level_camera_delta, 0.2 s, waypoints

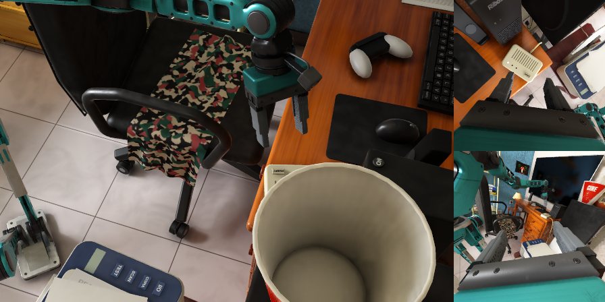R -607 673 258, 80 7 59, 56 -43 -71, 94. L 112 754 539, 17 91 -38, -92 0 -40, 62. Camera 899, 2 83 55, 100 -2 0

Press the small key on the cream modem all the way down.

R500500500 L497480506500500501532
